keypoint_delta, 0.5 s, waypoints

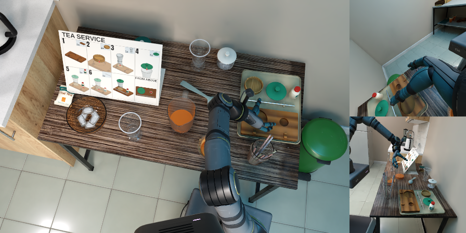R 308 1077 435, 63 52 58, 48 33 -81, 81, tips 13 -10 103, 18 89 104, 3 90 105. Base. Camera 1363, -1 93 37, 100 1 0

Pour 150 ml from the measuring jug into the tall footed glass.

R500500500501500501501500501 B517521576
